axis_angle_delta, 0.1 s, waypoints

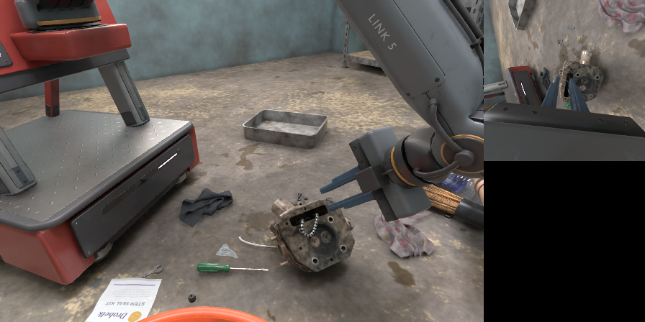R 741 -2 170, -57 42 -71, 52 -48 -70, 24. Camera 781 -487 509, -36 80 -47, 92 38 -7

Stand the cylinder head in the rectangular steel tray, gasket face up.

position: -0.7 1.8 -2.3; rotation: 0.07 0.08 -0.99 1.0
